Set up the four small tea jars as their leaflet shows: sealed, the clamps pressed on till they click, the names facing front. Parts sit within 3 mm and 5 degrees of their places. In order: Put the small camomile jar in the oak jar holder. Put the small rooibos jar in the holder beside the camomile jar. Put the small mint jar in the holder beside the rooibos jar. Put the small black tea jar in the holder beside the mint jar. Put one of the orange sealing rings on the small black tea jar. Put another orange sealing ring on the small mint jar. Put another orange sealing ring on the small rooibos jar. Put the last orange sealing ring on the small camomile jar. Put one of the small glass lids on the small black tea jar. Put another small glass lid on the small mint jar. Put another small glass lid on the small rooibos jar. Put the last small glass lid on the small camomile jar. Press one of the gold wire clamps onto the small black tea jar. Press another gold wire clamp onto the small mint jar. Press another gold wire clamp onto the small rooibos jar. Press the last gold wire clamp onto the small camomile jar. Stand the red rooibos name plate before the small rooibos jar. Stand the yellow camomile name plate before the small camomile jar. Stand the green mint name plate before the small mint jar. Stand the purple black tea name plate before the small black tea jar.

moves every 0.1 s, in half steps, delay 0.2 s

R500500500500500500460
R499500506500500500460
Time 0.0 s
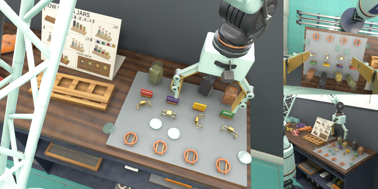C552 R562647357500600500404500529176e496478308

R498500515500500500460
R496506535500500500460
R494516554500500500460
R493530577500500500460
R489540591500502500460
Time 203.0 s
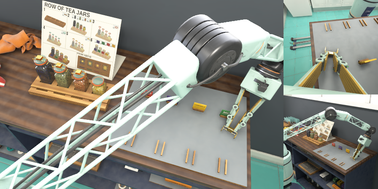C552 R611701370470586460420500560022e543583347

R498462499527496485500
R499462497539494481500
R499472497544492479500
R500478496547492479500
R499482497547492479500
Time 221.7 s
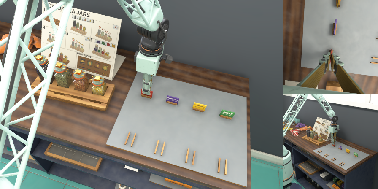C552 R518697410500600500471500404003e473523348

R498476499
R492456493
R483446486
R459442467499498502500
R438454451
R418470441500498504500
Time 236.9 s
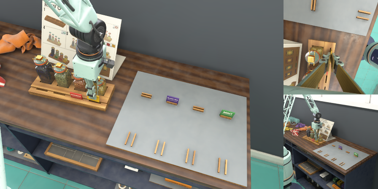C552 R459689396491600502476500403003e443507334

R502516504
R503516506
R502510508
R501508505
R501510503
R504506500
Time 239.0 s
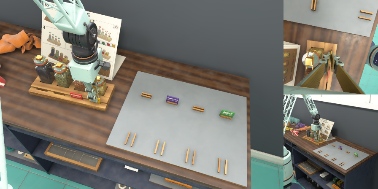C552 R459696398500600500476500403003e441510341

hold
hold
hold
hold
hold
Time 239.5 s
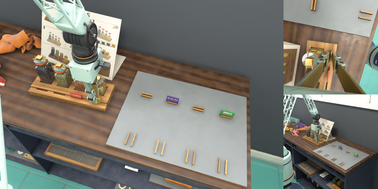C552 R459696398500600500476500403013e441510341

hold
hold
R500488500
R500474500
R504456498
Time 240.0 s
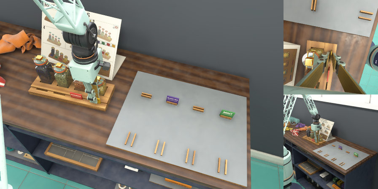C552 R459696397500600500476500403013e440509341

R515448495
R543450486
R574462480
R599480476
R609490471498502499513
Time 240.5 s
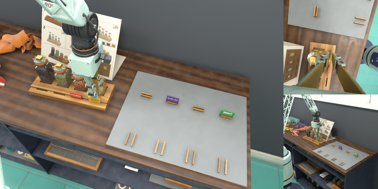C552 R464685396500600500476500403013e441505329

R615500472
R617502473499502497500
R618504476
R618502476
R619502478499502495500
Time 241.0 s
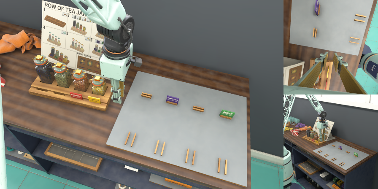C552 R493683389498600501475500403026e456506326

R619502481
R618502483
R617504485496502495500
R621504487
R622504489499502495500
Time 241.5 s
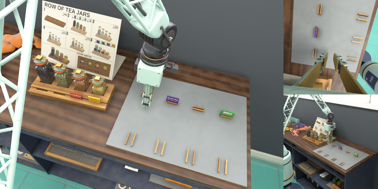C552 R523683384498600501474500403026e472511326

R621504491
R620504493
R620504495499502495500
R619504497
R618504499
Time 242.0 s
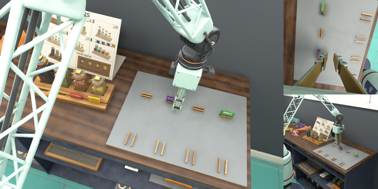C552 R557683381498600500472500404026e490520327

R622504501500502496500
R623504504
R620504504
R616506507
R609506507
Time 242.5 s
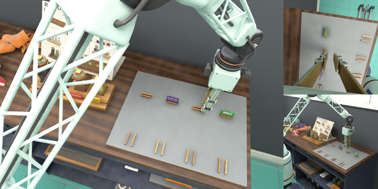C552 R585683381498600500471499404026e508532329

R590510508
R565514507
R534520506
R512524503
R502516501
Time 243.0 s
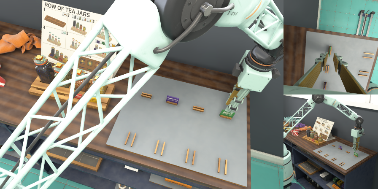C552 R607685383498600500471499404026e520543331

hold
hold
hold
hold
R499510502
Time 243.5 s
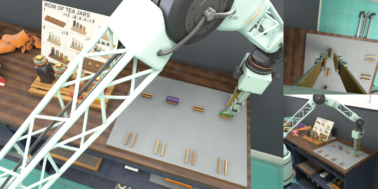C552 R608688383500600500471500404026e520543331

R499520502
R501534503
R502540501500498500500
R502536501
R500524500
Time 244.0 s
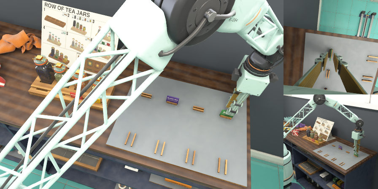C552 R608693383500600500471500404026e522546332

R498508499
hold
R500500500
R502500501500500500474
hold
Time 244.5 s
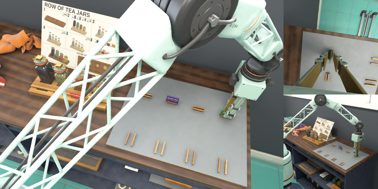C552 R608697383500600500472500404026e523547333

R500500500
hold
hold
hold
hold
hold
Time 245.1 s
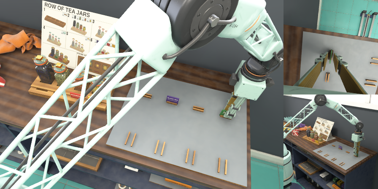C552 R608697383500600500472500404023e523547333

hold
hold
hold
hold
R500488500
R497474501
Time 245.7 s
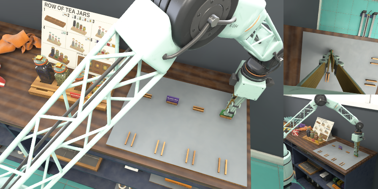C552 R608697383500600500472500404003e523547333

R491454499
R478442499
R448440498
R419446500
R398464501499500502500
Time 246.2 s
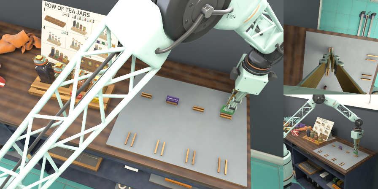C552 R603686383500600501472501404003e516539330

R387476500
R383488499
R382494501499500506500
R382496504
R382498504499498509500
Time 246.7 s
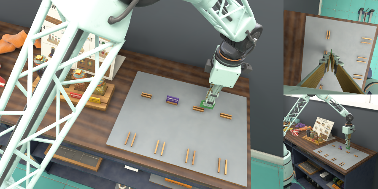C552 R574680383502600501472501404003e497524327

R381496506
R383498507
R380496507
R380496507500498507500
R381496510
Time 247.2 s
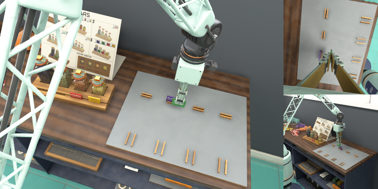C552 R544679384500600501473501404003e479514326

R383498511
R382496513
R382496513500498507500
R383496515
R384498516
